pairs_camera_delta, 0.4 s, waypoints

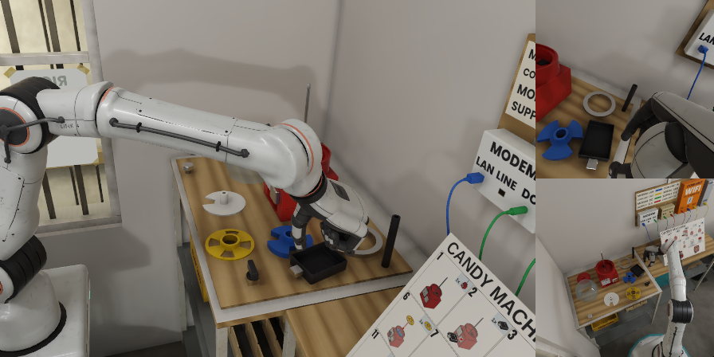R 97 123 917, -20 70 68, 94 -5 32, 25, tips 21 34 176, 22 99 178, 9 62 105, -14 57 94, -30 55 84. Base. Camera 701, 5 -86 -51

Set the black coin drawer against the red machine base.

position x=-17 y=+42 z=+41 rotation rx=+4.9 ry=-7.5 rz=-15.6 grip=-1 thumb thumb_x=+0 thumb_y=-1 thumb_z=+0 index index_x=+0 index_y=-1 index_z=+0 middle middle_x=+0 middle_y=+0 middle_z=+0 ring ring_x=+0 ring_y=+0 ring_z=+0 little little_x=+0 little_y=+0 little_z=+0 | base forward=+0 left=+0 turn_left=+0.0
